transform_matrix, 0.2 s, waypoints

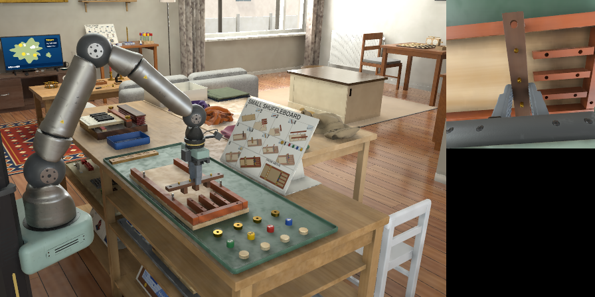R 441 -235 95, 0 0 -100, -29 -96 0, 25. Base. Camera -558 -1156 693, 73 59 -34, 63 -78 0
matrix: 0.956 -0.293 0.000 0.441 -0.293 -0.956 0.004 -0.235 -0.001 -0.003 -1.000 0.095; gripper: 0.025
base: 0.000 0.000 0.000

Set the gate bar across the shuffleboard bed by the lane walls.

matrix: 0.956 -0.293 0.001 0.438 -0.293 -0.956 -0.001 -0.245 0.001 0.000 -1.000 0.093; gripper: 0.000
